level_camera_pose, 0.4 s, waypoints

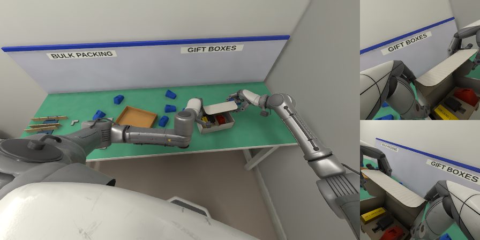R 274 578 516, -44 88 17, -50 -40 77, 26, tips 14 21 134, 16 81 136, 7 47 80, -11 43 71. L 108 578 476, 32 88 34, -11 39 -91, 26, tips 14 -22 135, 16 -80 135, 7 -47 80, -11 -43 71. Base. Head 20 54. Camera 700, 0 81 59, 100 0 0
R568644379456588517450460577026t500500500i500500500m500500500r500500500 L527645369532588534489539409026t500500500i500500500m500500500r500500500 B500500500 E500500

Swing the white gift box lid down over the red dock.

R570651377456588516449460576025i500498500 L526648366532588534489539409032t499505499i500496500m500500499 E499500
